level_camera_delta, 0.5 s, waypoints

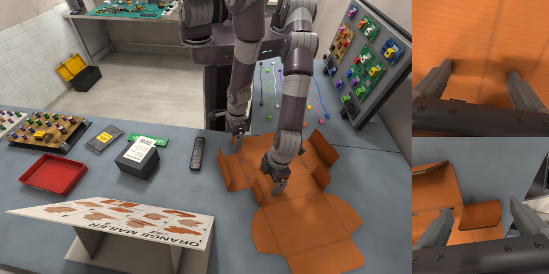R 102 601 522, 0 100 0, -24 0 97, 94. L 225 643 355, 1 100 2, 23 2 -97, 93. Base. Camera 659, -1 75 66, 100 2 0

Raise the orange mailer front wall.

R505496481499500500500 L500512502499500500501 B500500500
